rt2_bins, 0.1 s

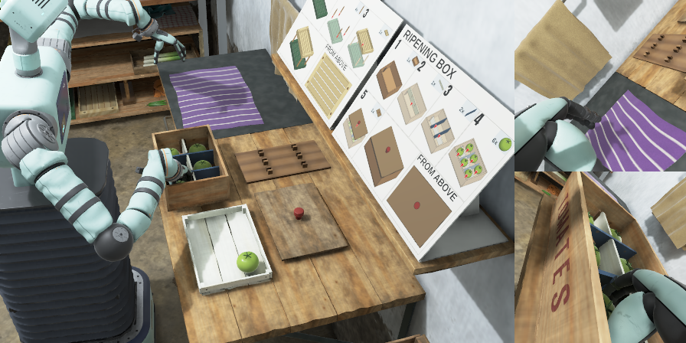R 396 -62 38, 0 0 -100, 54 84 0, 51, tips 13 8 104, 17 73 105, 4 71 105. L 395 364 257, 1 -1 -100, -100 -9 0, 81, tips 12 8 104, 18 -87 105, 3 -87 106. Base. Camera 438 -1366 1149, 12 77 -63, 99 -15 0

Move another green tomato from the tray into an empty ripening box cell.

0 128 128 128 128 128 128 138 128 128 128 128 128 128 128 128 128 128 128 128 128 128 128 0 128 128 128 128 128 128 128 128 128 128 128 128
